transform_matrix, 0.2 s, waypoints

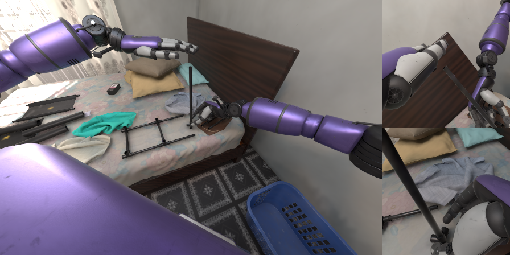R 829 293 58, -37 63 -68, 91 40 -12, 32, tips 26 41 218, 26 124 220, 11 76 129, -17 73 112, -38 70 100. L 784 420 374, 25 -41 -88, -44 76 -48, 52, tips 97 -182 130, 47 -251 169, 8 -268 179, -31 -254 170, -70 -215 149. Camera 219 33 670, 63 29 -72, 41 -91 -1
right matrix: -0.201 0.908 -0.368 0.829 0.660 0.403 0.634 0.293 0.723 -0.115 -0.681 0.058; gripper: 0.032; thumb: 0.026 0.041 0.218; index: 0.026 0.124 0.220; middle: 0.011 0.076 0.129; ring: -0.017 0.073 0.112; little: -0.038 0.070 0.100
left matrix: -0.865 -0.435 0.249 0.784 -0.501 0.765 -0.405 0.420 -0.015 -0.475 -0.880 0.374; gripper: 0.052; thumb: 0.097 -0.182 0.130; index: 0.047 -0.251 0.169; middle: 0.008 -0.268 0.179; ring: -0.031 -0.254 0.170; little: -0.070 -0.215 0.149

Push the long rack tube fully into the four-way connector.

right matrix: -0.210 0.904 -0.373 0.837 0.659 0.413 0.629 0.275 0.722 -0.114 -0.682 0.068; gripper: 0.031; index: 0.026 0.123 0.219; ring: -0.017 0.072 0.114; little: -0.038 0.070 0.102
left matrix: -0.867 -0.441 0.234 0.776 -0.499 0.765 -0.407 0.450 0.001 -0.470 -0.883 0.374; thumb: 0.098 -0.182 0.130
